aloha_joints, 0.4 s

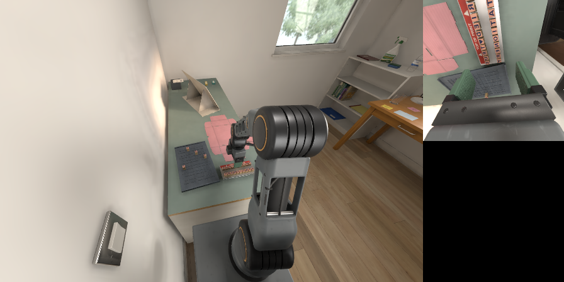R joints 9 16 121 0 42 81, 432 -56 159, 0 0 -100, -100 -1 0, 80. Torso joints 517. Base. Head -11 46. Camera 19 150 746, 68 -14 -72, -20 -98 0
[0.152, 0.284, 2.118, 0.003, 0.739, 1.408, 0.85, 0.517, 0.000, 0.000, 0.000, -0.201, 0.800]

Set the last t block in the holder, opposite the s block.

done
